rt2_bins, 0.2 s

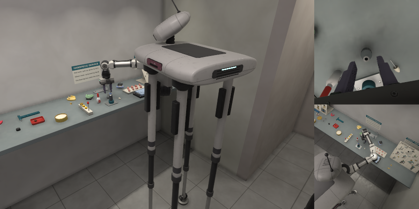R 752 210 918, -1 0 -100, 3 -100 0, 42. Base. Camera -812 691 1595, 76 -47 -45, -52 -85 1

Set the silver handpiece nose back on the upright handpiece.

0 128 129 114 128 128 128 158 128 128 128
